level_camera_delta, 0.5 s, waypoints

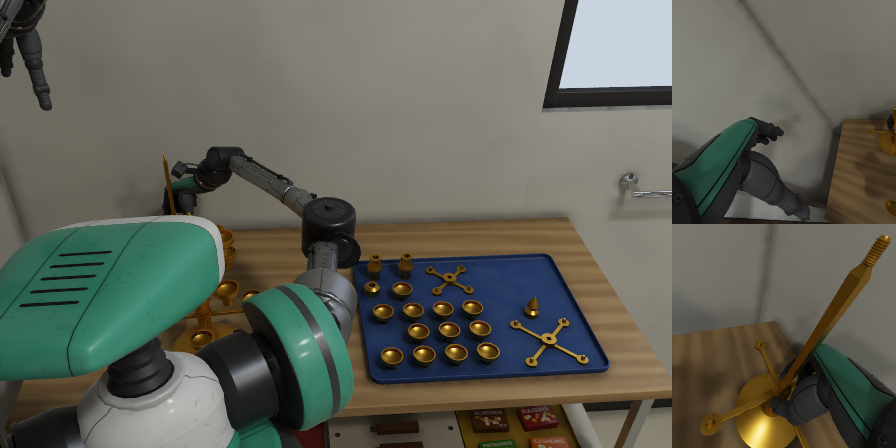R -353 854 1181, -22 94 -26, -74 1 67, 15, tips 15 25 124, 15 66 126, 7 45 62, -10 43 56, -22 42 51. L -440 380 861, -9 99 8, 75 12 -65, 96, tips 15 12 123, 21 -106 124, 4 -106 125, -13 -107 122, -28 -104 102. Base. Camera 967, 1 58 81, 100 -1 0

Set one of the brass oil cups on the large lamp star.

R500500500500500500515t499489500i500511500m500498507r500498506l501498505 L500500500 B500500500
